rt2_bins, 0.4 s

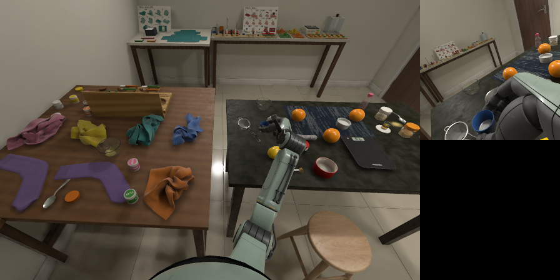R 794 -268 96, 66 47 -58, 58 -81 0, 31, tips 19 28 149, 31 79 150, 8 78 150, -13 51 67. Base. Head 0 44. Camera 112 0 666, 72 0 -70, 0 -100 0

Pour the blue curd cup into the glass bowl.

0 144 202 127 129 128 170 219 128 128 128 128 128 128 128 128 128 128 128 128 128 128 128 128 128
